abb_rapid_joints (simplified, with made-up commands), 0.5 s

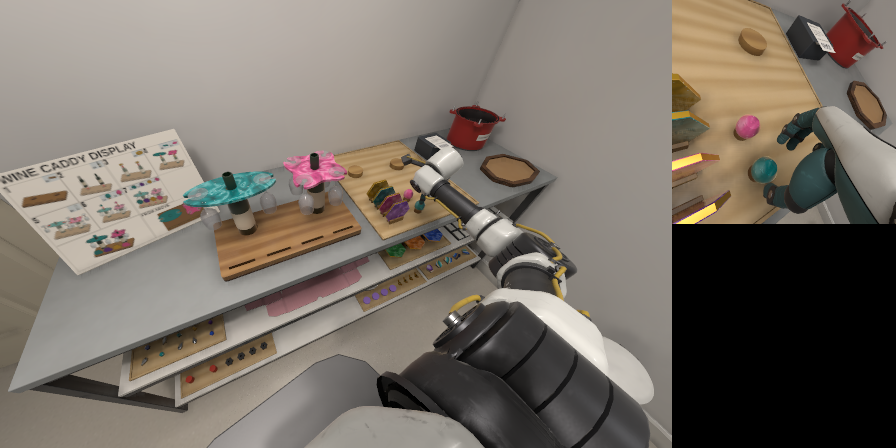R joints 7 64 81 33 -67 57, 419 -687 85, 0 0 -100, 51 -86 0, 50, tips 15 14 124, 23 79 125, 6 80 126, -10 40 66, -21 39 60. Torso joints 323. Base. Head -35 45. Camera 83 -53 622, 54 -40 -74, -57 -82 3
MoveAbsJ [6.7,63.8,80.8,33.1,-67.3,57.4], v10, fine, tool0;
g_MoveTo 50.2;
Set_thumb [14.6,14.2,124.3];
Set_index [23.3,79.2,125.0];
Set_middle [6.0,79.6,125.5];
Set_ring [-9.9,40.4,66.0];
Set_little [-21.5,38.8,59.7];
Set_torso [322.6];
Set_base [0.0,0.0,0.0];
Set_head [-34.8,44.9];

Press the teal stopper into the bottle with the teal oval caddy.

MoveAbsJ [7.8,61.2,79.0,30.3,-66.9,56.5], v30, fine, tool0;
g_MoveTo 50.5;
Set_thumb [14.7,14.1,124.3];
Set_index [23.3,79.4,125.1];
Set_middle [6.0,79.9,125.5];
Set_ring [-9.9,40.3,65.6];
Set_little [-21.3,38.8,59.7];
Set_base [0.1,0.1,0.0];
